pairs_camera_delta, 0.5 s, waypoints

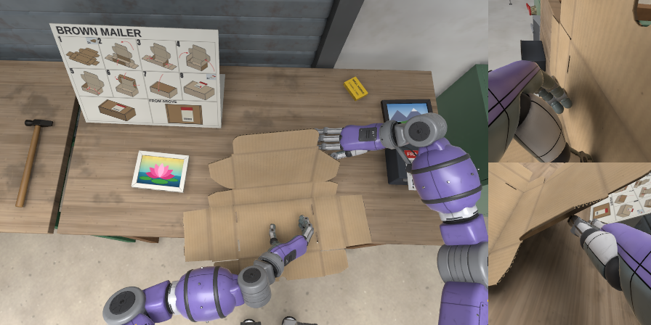R 264 -27 873, -8 23 97, -99 -16 -5, 29, tips 53 105 75, 27 144 96, 4 154 102, -18 145 97. L 120 178 905, -4 -54 84, -100 8 0, 63, tips 16 -8 125, 19 -86 125, 4 -86 126, -13 -87 121. Base. Camera 1784, 0 -30 -95

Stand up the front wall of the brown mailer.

R: position x=+15 y=+54 z=-88 rotation rx=-3.4 ry=+8.3 rz=-11.6 grip=+1 thumb thumb_x=+3 thumb_y=+0 thumb_z=-1 index index_x=+0 index_y=+0 index_z=+0 middle middle_x=+0 middle_y=+0 middle_z=+1 ring ring_x=+0 ring_y=-1 ring_z=+0 | L: position x=-2 y=+2 z=+11 rotation rx=-1.0 ry=-1.2 rz=+0.1 grip=-1 thumb thumb_x=+4 thumb_y=-2 thumb_z=+0 index index_x=+9 index_y=-2 index_z=+0 middle middle_x=-1 middle_y=-1 middle_z=+1 ring ring_x=+0 ring_y=+0 ring_z=+0 | base forward=+0 left=+0 turn_left=+0.0
